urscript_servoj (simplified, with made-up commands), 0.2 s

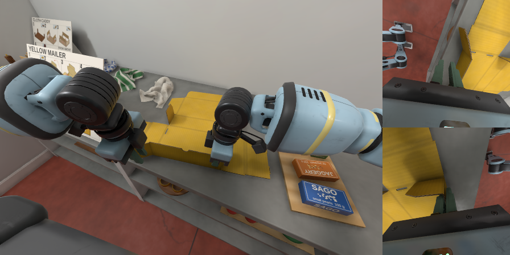R joints 124 13 -94 95 91 -82 -9, 479 16 825, 0 7 -100, -100 -3 0, 3. L joints 122 59 -80 136 88 -91 -11, 401 218 884, 15 -6 -99, 99 4 15, 14. Torso joints 317. Base. Camera 220 22 1220, 68 19 -70, 27 -96 0
right: servoj([2.1647, 0.2268, -1.6443, 1.6650, 1.5948, -1.4320, -0.1632])
right: rq_move(249)
left: servoj([2.1242, 1.0325, -1.3987, 2.3766, 1.5440, -1.5896, -0.1954])
left: rq_move(223)
set_torso([0.317])
set_base([0.000, 0.000, 0.0000])

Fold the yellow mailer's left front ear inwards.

right: servoj([2.1577, 0.2268, -1.6499, 1.6623, 1.5869, -1.4242, -0.1642])
right: rq_move(255)
left: servoj([2.0949, 1.0868, -1.4219, 2.3815, 1.4957, -1.5580, -0.2439])
set_base([0.000, 0.000, 0.0002])
